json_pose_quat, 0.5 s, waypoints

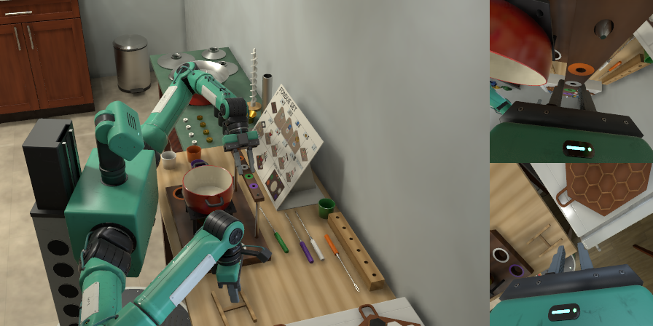R 433 -376 218, 14 -1 -99, -8 -100 0, 26. L 440 150 207, 23 -67 -70, 95 32 1, 29. Base. Camera 478 -1348 1309, -2 81 -58, 100 4 2
{"right": {"position": [0.433, -0.376, 0.218], "rotation": [0.002, 0.997, -0.040, 0.068], "gripper": 0.026}, "left": {"position": [0.440, 0.150, 0.207], "rotation": [0.314, 0.540, 0.749, -0.223], "gripper": 0.029}, "base": [0.000, 0.000, 0.000]}

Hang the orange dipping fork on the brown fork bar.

{"right": {"position": [0.433, -0.376, 0.219]}, "left": {"position": [0.439, 0.149, 0.206], "gripper": 0.044}}
